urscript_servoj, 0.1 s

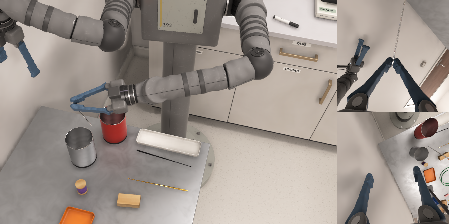R joints 100 -10 69 93 20 146 57, 447 -509 390, 0 0 -100, 37 93 0, 124. L joints 95 8 -101 85 -135 -2 -110, 566 -290 365, 21 -96 -16, 92 25 -31, 4. Camera 1302 53 1267, -64 -4 -77, -11 99 3
servoj([1.7453, -0.1815, 1.2068, 1.6222, 0.3473, 2.5421, 0.9906]) # right
rq_move(0) # right
servoj([1.6553, 0.1382, -1.7687, 1.4894, -2.3572, -0.0329, -1.9259]) # left
rq_move(247) # left

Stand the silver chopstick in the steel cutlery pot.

servoj([1.7463, -0.1815, 1.2079, 1.6218, 0.3464, 2.5426, 0.9905]) # right
servoj([1.7277, -0.0251, -1.9241, 1.2334, -2.3338, -0.4225, -1.8107]) # left
rq_move(255) # left
